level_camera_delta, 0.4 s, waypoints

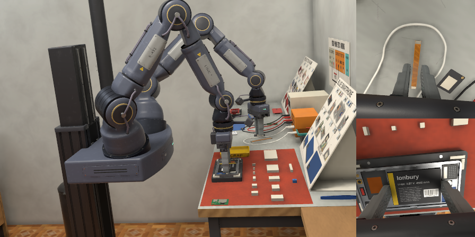R 118 473 1345, 1 100 0, -17 0 -99, 79. L 297 467 1696, 0 100 0, -28 0 96, 16. Base. Camera 1286, -2 22 98, 100 10 0

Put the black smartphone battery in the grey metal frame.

R500501500500500500515 L500500500 B500500500
